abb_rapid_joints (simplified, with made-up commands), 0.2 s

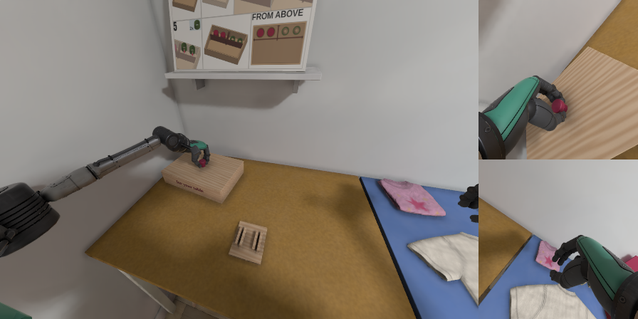R joints 83 104 -79 123 57 -35 43, 500 -418 172, 32 0 -95, 94 -6 32, 16, tips 15 31 124, 23 62 125, 6 62 125, -10 40 66, -22 39 60. L joints 72 57 -63 82 67 -49 4, 658 325 82, 12 6 -99, -94 32 -10, 12, tips 14 -30 123, 24 -59 125, 7 -56 125, -11 -43 56, -22 -42 51. Torso joints 206. Base. Head 14 26. Camera 165 22 490, 78 22 -58, 24 -97 -4
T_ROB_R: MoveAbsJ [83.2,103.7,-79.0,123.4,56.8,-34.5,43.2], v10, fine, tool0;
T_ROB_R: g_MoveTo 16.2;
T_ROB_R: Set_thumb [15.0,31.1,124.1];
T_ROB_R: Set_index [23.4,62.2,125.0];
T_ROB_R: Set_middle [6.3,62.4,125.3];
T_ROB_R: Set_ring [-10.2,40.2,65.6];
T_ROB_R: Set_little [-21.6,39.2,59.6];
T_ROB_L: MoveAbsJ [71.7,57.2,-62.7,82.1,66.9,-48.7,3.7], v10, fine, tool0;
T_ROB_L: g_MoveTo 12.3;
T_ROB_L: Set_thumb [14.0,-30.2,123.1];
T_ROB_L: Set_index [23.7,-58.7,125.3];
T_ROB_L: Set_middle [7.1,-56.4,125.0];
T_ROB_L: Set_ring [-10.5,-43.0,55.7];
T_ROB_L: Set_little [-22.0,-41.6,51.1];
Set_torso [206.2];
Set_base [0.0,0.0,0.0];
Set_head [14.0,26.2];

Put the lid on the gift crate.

T_ROB_R: MoveAbsJ [83.2,103.6,-79.0,123.3,56.8,-34.6,43.1], v10, fine, tool0;
T_ROB_R: g_MoveTo 16.5;
T_ROB_R: Set_thumb [14.9,30.9,124.0];
T_ROB_R: Set_middle [6.3,63.1,125.3];
T_ROB_R: Set_ring [-10.3,40.2,65.6];
T_ROB_R: Set_little [-21.4,39.3,59.6];
T_ROB_L: MoveAbsJ [71.3,57.2,-62.7,82.1,67.0,-48.1,3.7], v20, fine, tool0;
T_ROB_L: g_MoveTo 15.9;
T_ROB_L: Set_thumb [13.9,-28.0,123.2];
T_ROB_L: Set_index [24.0,-60.7,125.6];
T_ROB_L: Set_middle [6.9,-58.4,125.2];
T_ROB_L: Set_ring [-10.7,-43.3,55.2];
T_ROB_L: Set_little [-21.3,-40.7,51.8];
Set_base [0.0,-0.1,0.0];
